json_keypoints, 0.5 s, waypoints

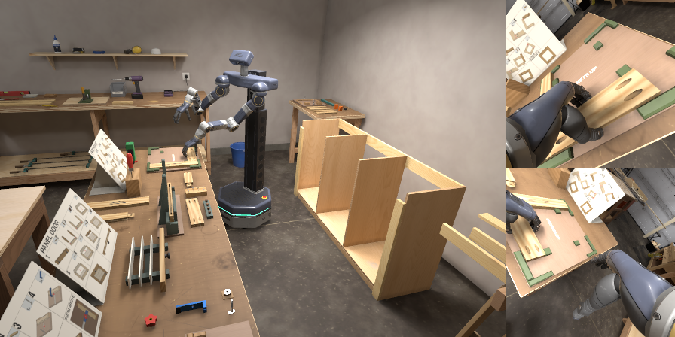R 462 -243 204, 0 0 -100, 100 0 0, 96, tips 15 -12 123, 21 106 124, 4 106 125, -13 107 122, -28 104 102. L 583 10 28, -2 0 -100, -85 53 2, 58, tips 15 -9 124, 21 -83 126, 4 -83 125, -13 -83 121, -27 -79 109. Base. Camera 1816 1817 924, -66 -62 -42, -70 72 3
{"right": {"points": [462.6, -242.9, 324.3, 404.3, -242.6, 204.5, 520.3, -242.6, 204.1], "thumb": [14.9, -12.0, 123.1], "index": [21.1, 105.6, 124.2], "middle": [3.9, 106.3, 125.3], "ring": [-12.6, 106.7, 121.6], "little": [-28.2, 104.3, 102.2]}, "left": {"points": [585.2, 9.6, 147.8, 549.5, 30.1, 28.4, 616.2, -11.1, 27.2], "thumb": [15.4, -9.3, 124.3], "index": [20.8, -82.7, 125.7], "middle": [4.0, -82.7, 125.1], "ring": [-12.7, -82.8, 121.4], "little": [-27.4, -79.2, 109.1]}, "base": [0.0, 0.0, 0.000]}

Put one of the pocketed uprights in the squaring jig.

{"right": {"points": [462.1, -242.7, 324.6, 404.0, -242.5, 204.7, 520.0, -242.5, 204.5]}, "left": {"points": [586.6, 10.9, 148.1, 547.9, 33.5, 28.7, 620.8, -11.8, 27.4], "thumb": [15.4, -4.9, 124.4], "index": [20.9, -87.1, 126.2], "middle": [4.0, -86.8, 125.5], "ring": [-12.7, -86.7, 121.4], "little": [-27.3, -83.4, 109.1]}}
